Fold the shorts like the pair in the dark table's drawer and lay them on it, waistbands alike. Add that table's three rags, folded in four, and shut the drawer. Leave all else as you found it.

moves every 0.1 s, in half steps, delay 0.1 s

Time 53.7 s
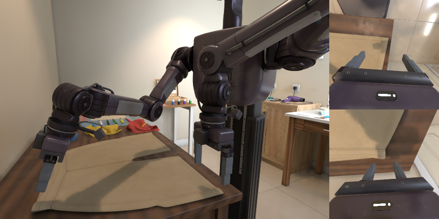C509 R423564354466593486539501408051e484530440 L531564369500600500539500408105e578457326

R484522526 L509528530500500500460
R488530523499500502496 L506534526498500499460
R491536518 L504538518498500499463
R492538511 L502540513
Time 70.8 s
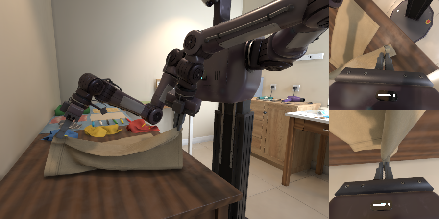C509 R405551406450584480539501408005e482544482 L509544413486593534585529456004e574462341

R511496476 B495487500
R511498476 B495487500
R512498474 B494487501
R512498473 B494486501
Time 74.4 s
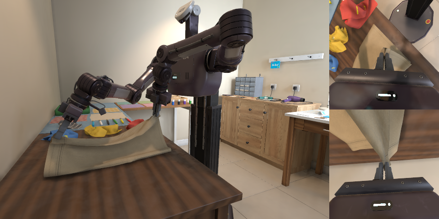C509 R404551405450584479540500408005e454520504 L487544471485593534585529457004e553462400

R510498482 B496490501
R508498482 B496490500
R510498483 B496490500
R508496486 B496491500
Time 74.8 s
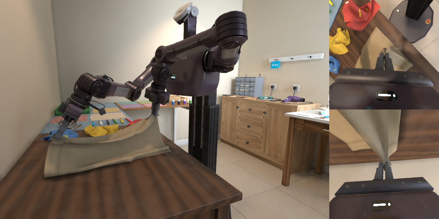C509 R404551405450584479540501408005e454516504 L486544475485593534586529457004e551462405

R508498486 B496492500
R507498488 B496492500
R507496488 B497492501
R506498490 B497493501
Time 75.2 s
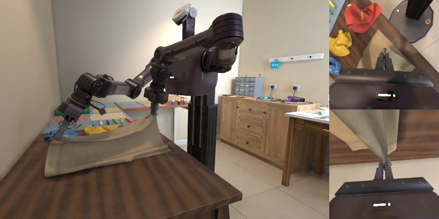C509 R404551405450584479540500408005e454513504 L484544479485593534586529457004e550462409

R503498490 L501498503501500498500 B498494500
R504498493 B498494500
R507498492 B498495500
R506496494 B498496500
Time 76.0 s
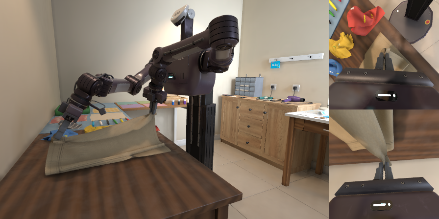C509 R404551405450584479540500408005e455508505 L483544483486593534586529458004e548462413

R500498500
R500498500
hold
hold
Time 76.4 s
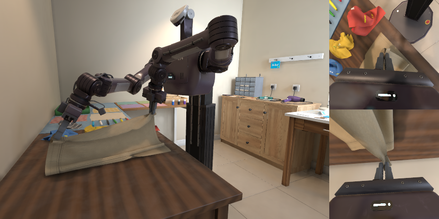C509 R404551404450584479540500408005e455507504 L483544483486593534586529458004e548462413

hold
hold
L502490497499504502500
L503482490501506503500
L506472485500510504500
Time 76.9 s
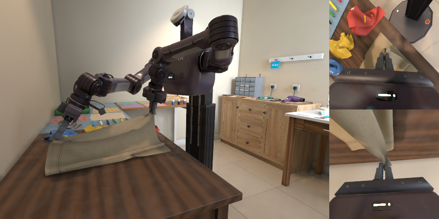C509 R404551404450584479540500408005e455507504 L483543482485593534585530456004e550461413

L507466479499514506500
L507464474501516507500
L508464473501516507500
L509464471501516507500
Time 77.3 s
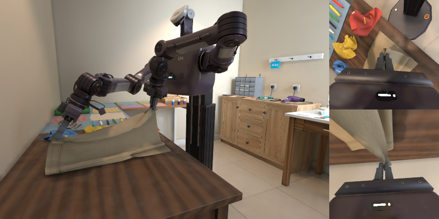C509 R404551404450584479540500408005e455507504 L485535476484592536577534446004e558458412

L511468472501516507500
L512472470501516507500
L513474468499516506500
L514478467500512504500
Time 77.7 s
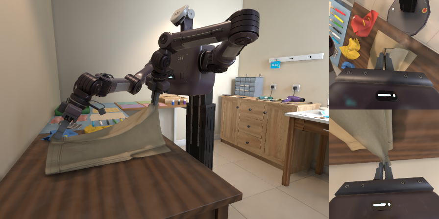C509 R404551404450584479540500408005e455507504 L487528468484591538568539437004e567457412

R502498505 L517482466501508503500
L520482461499504502500e535496503
L522482453e536494506
L524484449e534500505
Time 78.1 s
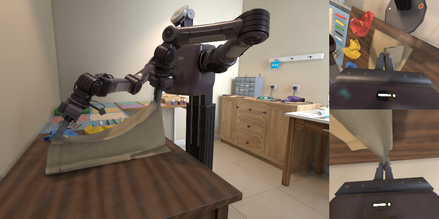C509 R404551404450584479540500408005e455508504 L491525460483591539564540435004e576457413

L524486449e530504503
L523486451e528502504
L524488454
L520490461
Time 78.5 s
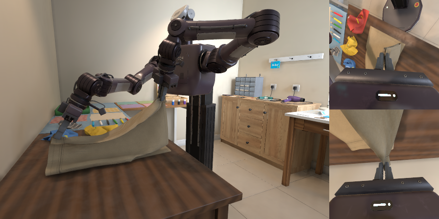C509 R404551404450584479540500408005e455508504 L496522447483591539565540435004e583458414

L515492469
L511496481
L508500493e503490504
L506508501e503488504
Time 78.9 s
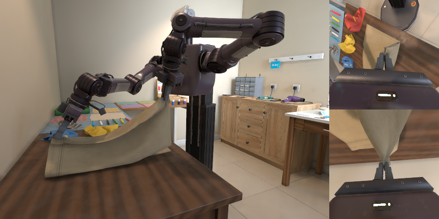C509 R404551404450584479540500408005e455508504 L499521441484591539565540435004e586458415

L505516507e503500499
L506524510e501506498
L506528510
L503524511497502501500
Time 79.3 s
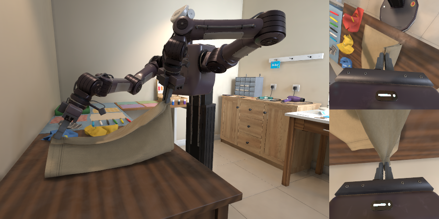C509 R404551404450584479540500408005e455508504 L500526442484591539565540435004e587458415

L502520513496504500500
L500518516494506499500
L497518517491508500500
L496518519491508500500
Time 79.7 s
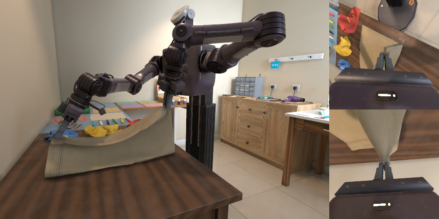C509 R404551404450584479540500408005e455508504 L500531445485592535562536430004e585458414

L496516520491506500500
L494514524493506501500
L493514528494508499500
L491514529492508498500
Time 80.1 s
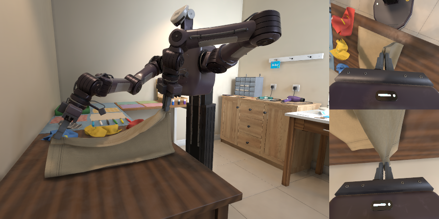C509 R404551404450584479540500408005e455508504 L499535449487594531558532426004e580457413

L490514531491506500500
L490512531493506501500
L491508529493506501500
L493506526494506499500
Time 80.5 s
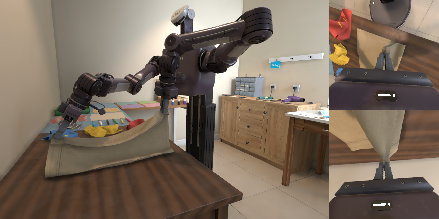C509 R404551404450584479540500408005e455508504 L496538456489596525554527420004e572456413

L494504519496504500500
L496500511
hold
hold
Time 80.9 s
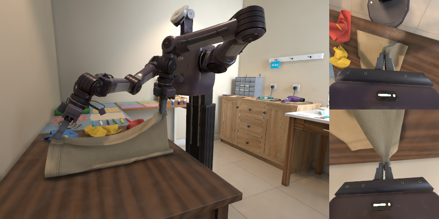C509 R404551404450584479540500408005e455508504 L495539458490597524553525419004e569455413

hold
hold
L498498503
hold
hold
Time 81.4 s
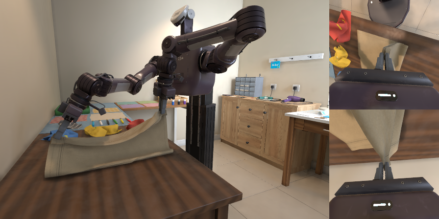C509 R404551404450584479540500408005e455508504 L495539458490597524553525419004e569455413

L500498504
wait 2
R499498506 L499502506
R498500508 L496508511498502499500
R496502511499500497500 L495512518497504498500
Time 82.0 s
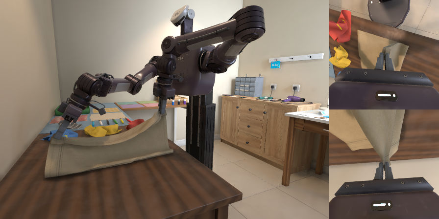C509 R404551405450584479540500408005e455508505 L495540459490597523552525419004e567455413

R493502512 L492514523494504499500
R492504514498500499500 L491516525494504499500
R494506515498500499500 L491518525494504499500
R492508514499500497500 L491520525494504499500
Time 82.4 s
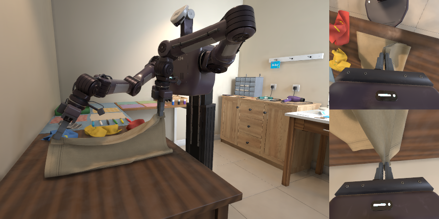C509 R402553407452585478540499408005e453511507 L493544464492598519550521416004e559455413

R492506514499500497500 L491520525494504499500
R492508514497500496500 L491520525494504499500
R492508514 L493520526494504499500
R492508514498498499500 L491520525494504499500
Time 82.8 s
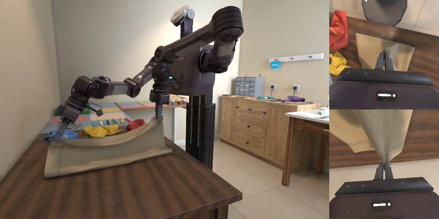C509 R400555409454586477540497408005e452513509 L491549469494599515548516414004e549455415

R492508514498498499500 L491520525495504497500
R494512515499500497500 L491522525495504497500
R494510515499500497500 L491522525494504499500
R492510514497500496500 L493520526494504499500
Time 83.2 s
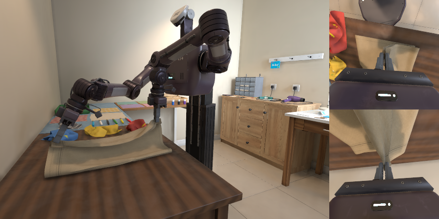C509 R399558411456586476541496409005e451516511 L488554474496599511545511412004e539457417

R492512514497498496500 L492520523494502499500
R494512515497498496500 L490520522494502499500
R494514515498498495500 L492522523497504498500
R493516517498498495500 L492522523497504498500
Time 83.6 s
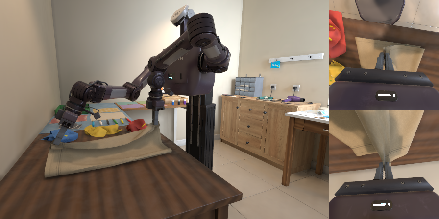C509 R397561414459588474542493409005e451519513 L486559479497600507543507410004e529459421

R494516515498498495500 L492522523494502499500
R494516515498498495500 L492522523494502499500
R493518517498498495500 L492522523497502498500
R492518514496498495500 L493522521497502498500
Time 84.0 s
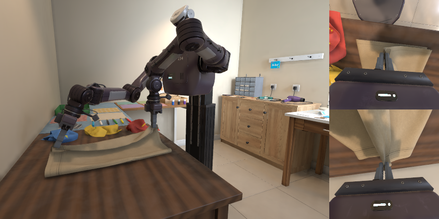C509 R395565417464589473543490410005e451521516 L484564483499600503542503409004e521462426

R495516513497498496500 L493522521495502497500
R495518513499500497500 L491522520494502499500
R495518513499500497500 L493522521496504500500
R495518513 L493522521497502498500
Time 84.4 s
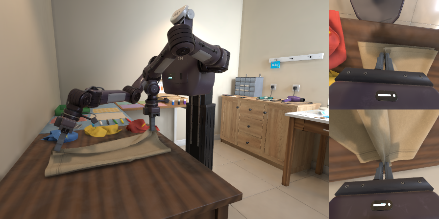C509 R394570420466590471543488411005e451523518 L482569488500600499540499408004e513465432

R496518511 L494524519497502498500
R496518511 L495524518497502498500
R494518510 L493520517497502498500e476508526
R496514507 L495516513
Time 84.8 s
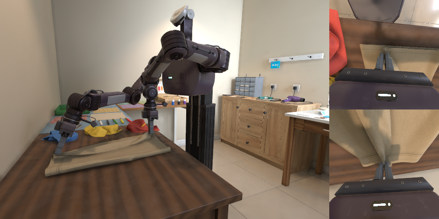C509 R392574422467590471543488411005e451524519 L480575491502600496539496408005e507468438

R499508506 L499512511497500501500
hold
L501500503500500500500
R502498501
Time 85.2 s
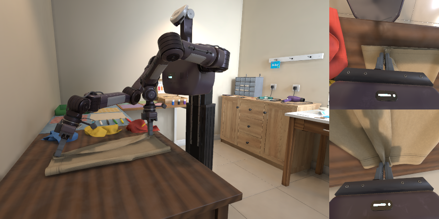C509 R392576422467590471543488411005e451525519 L479576492502600495539495408005e506469440

hold
hold
R503498504500500500496 L501498503
R502498505500500500508 L502498505500500500508
R498498508 L501500507
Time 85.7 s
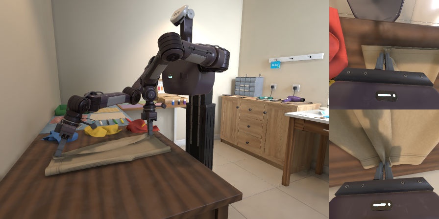C509 R392576423467590471543488411005e451525520 L479576493502600495539494408005e505469440

R497498510500500500519 L500500509500500500517
R499498511 L498498508
R498500512500500500526 L498498508500500500510
R498500512 L498500508
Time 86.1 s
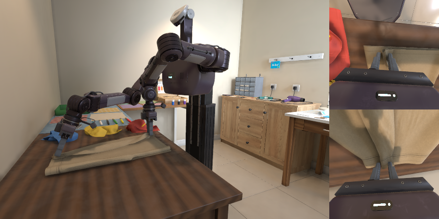C509 R391576425467590471543488411034e450526521 L478576495502600495539495408032e504469442

R499498511499500502506 L497500510500500500504
R498496512 L496498511
R497498517 L498498512
R496498519 L496498516
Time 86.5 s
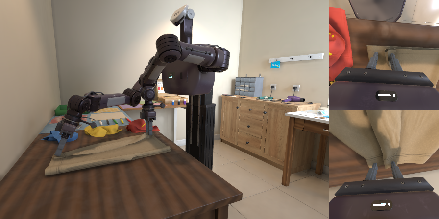C509 R390576427466590471543488411040e450528524 L477576497502600495539494408036e503470444

R496496520 L495498518
R496498520 L495498518
R496498520 L496500520
R496496520 L496498520
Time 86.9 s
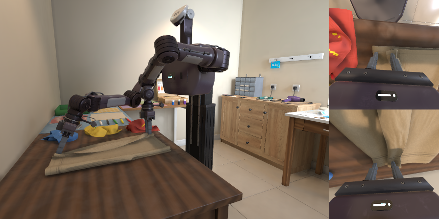C509 R388575432466590471544487411040e450531527 L476576501502600495539494408036e501471447

R497498521 L495498518
R496496520 L496498516
R496496520 L496498516
R497490521 L494490515
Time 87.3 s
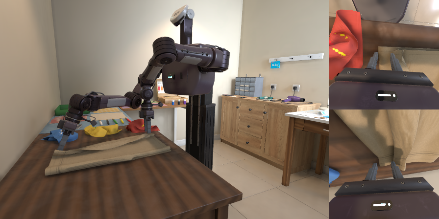C509 R387575436466590471544487411040e451533530 L474576505502600495539494408036e499471450

R498482520 L496482511500500500503
R501468519504502500500 L496468507
R504456521 L496456503500500500504
R505450519503502502500 L498454499
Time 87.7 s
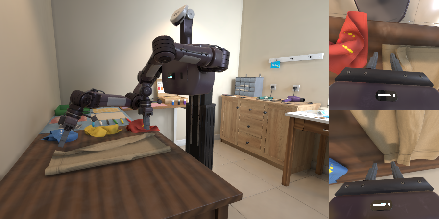C509 R386569441466590473543489410040e451534532 L473569506502600495539494408040e499468451

R506458517505502503500 L500458500
R504466514 L500466500e507472495
R501474510 L500474500e506470501
R502484505 Le503482502
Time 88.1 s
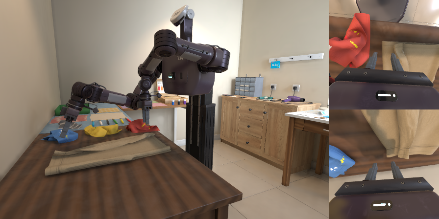C509 R387561444465590475542491410040e451535532 L472562506502600495539494408040e501462451

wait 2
L503498499
hold
R504498500
R505498498
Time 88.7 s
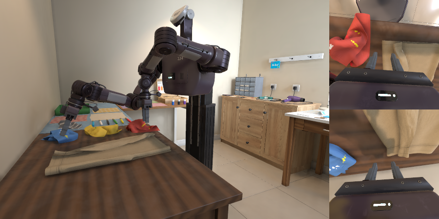C509 R387561444465590475542491410040e451535532 L472561506502600495539494408040e501461451

R505498498 L505500498
hold
R504498500
hold
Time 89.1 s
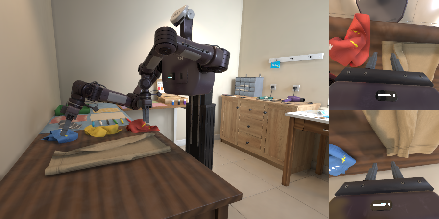C509 R387561444465590475542491410040e451535532 L472562506502600495539494408040e501461451

hold
R496494516501500503500 L500496491502494501503
R489492533500498504503 L497494480503488502508
R484490549498496508500 L496492470506484501500
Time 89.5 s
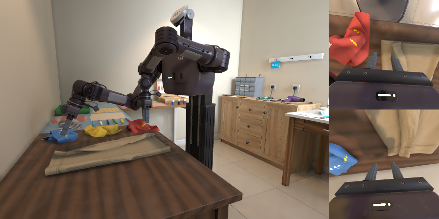C509 R385560448463589474543492410040e451536535 L472561503502600497544496410045e502461448

R480488560499496511504 L495490463508480502514
R476488567499496511500 L493488459510476503500
R474486570499494511506 L492488457510472503506
R474486570498494512500 L491490454510472503500
